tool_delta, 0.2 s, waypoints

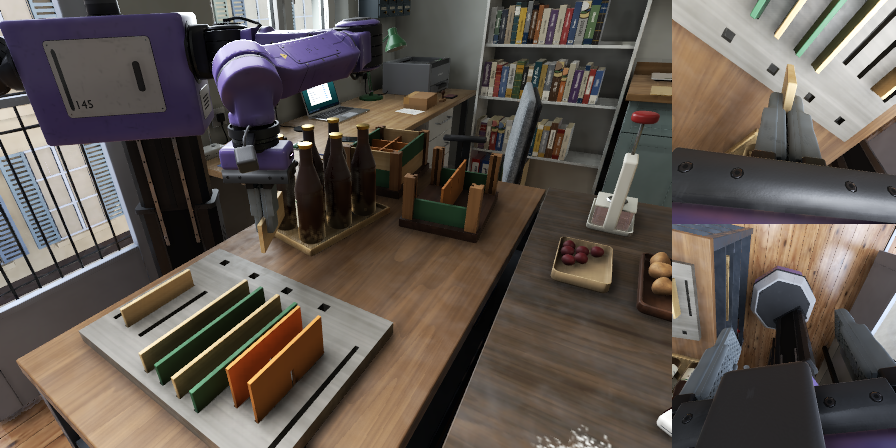R -672 33 544, 0 100 0, -97 0 22, 94. L -119 286 534, 0 100 -1, -99 0 12, 6. Base. Camera 446, -2 48 88, 100 4 0

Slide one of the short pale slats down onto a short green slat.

R500500500500500500500 L460448496501499478494
